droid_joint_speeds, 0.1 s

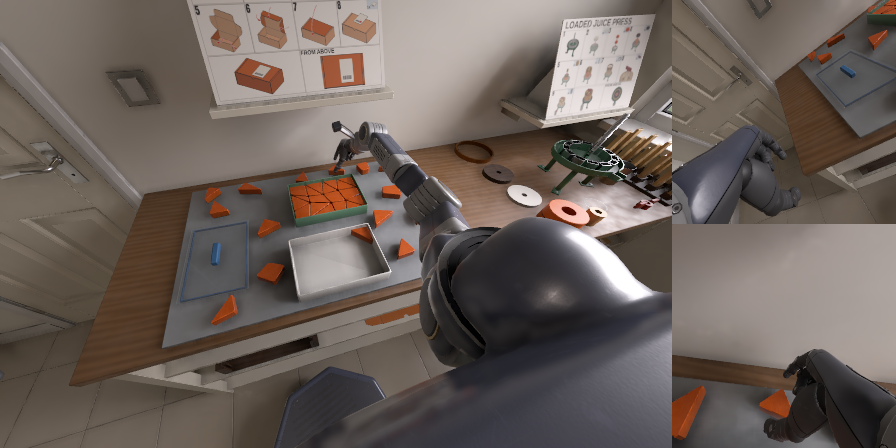R joints 41 70 -56 31 66 -47 19, 726 -443 58, 24 38 -89, 85 -52 0, 43, tips 16 8 125, 15 87 126, 6 44 75, -10 40 66, -21 39 60. L joints 100 72 -69 117 82 -79 1, 382 379 171, 0 0 -100, -98 17 0, 28, tips 15 -17 124, 15 -76 125, 6 -43 74, -10 -40 66, -21 -39 59. Torso joints 570. Base. Head -33 50. Camera 98 -41 577, 54 -35 -77, -54 -84 0

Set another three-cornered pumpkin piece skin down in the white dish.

[-0.02, -0.07, 0.02, -0.04, -0.01, 0.08, -0.05, 0.59, 0.001, 0.013, 0.000, 0.000, 0.000, 0.000, 0.000, 0.000, 0.000, 0.000, 0.000, 0.000, 0.000, 0.000, 0.000, 0.00, 0.00, 0.00, 0.00, 0.00, 0.00, 0.00, 0.71, 0.000, 0.000, 0.000, 0.000, 0.000, 0.000, 0.000, 0.000, 0.000, 0.000, 0.000, 0.000, 0.000, 0.000, 0.000, 0.000, 0.000, 0.000, 0.00, 0.00, 0.00]
